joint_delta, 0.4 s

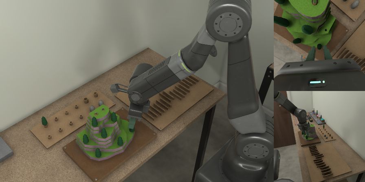R joints -32 28 108 3 34 -10, 441 173 80, 14 12 -98, 65 -76 0, 27. Torso joints 467. Base. Camera -144 697 972, 53 -50 -68, -69 -72 -1

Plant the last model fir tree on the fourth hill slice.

R497451387498663482503 B500500500
